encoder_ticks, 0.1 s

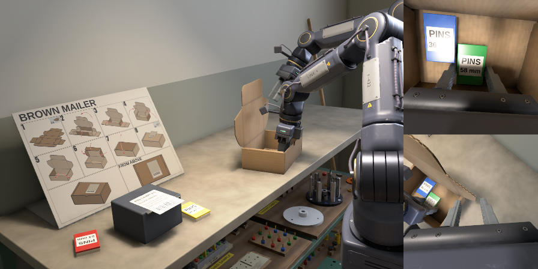R joints -21 14 -26 90 18 55 -63, 530 -197 1033, 39 43 -81, 74 -67 0, 36. L joints -74 54 -50 96 20 50 32, 426 -54 867, 17 3 -99, 18 -98 0, 55. Torso joints 422. Base. Camera -99 1005 1297, 61 -74 -28, -78 -62 -5
1811,2209,1751,3072,2256,2676,1330,36,1201,2662,1478,3144,2274,2617,2410,55,422,0,0,2048

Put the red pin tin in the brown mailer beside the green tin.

1811,2209,1751,3073,2256,2675,1330,36,1193,2652,1466,3135,2270,2638,2411,64,422,0,0,2048
